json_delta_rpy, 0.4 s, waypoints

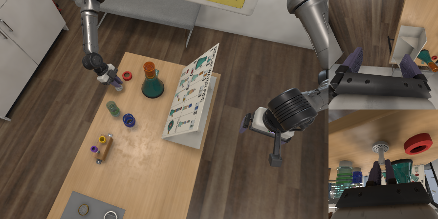R 417 -370 56, 1 56 -83, -100 2 0, 14. L 561 277 388, 0 0 -100, 0 -100 0, 94. Base. Camera 828 97 991, -35 -18 -92, -37 93 -4

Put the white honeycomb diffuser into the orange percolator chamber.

{"right": {"position": {"x": -21.1, "y": 56.6, "z": 138.6}, "rotation": {"roll": 0.5, "pitch": 0.0, "yaw": 0.0}, "grip": 0.13}, "base": {"forward": 0.0, "left": 0.1, "turn_left": 0.0}}
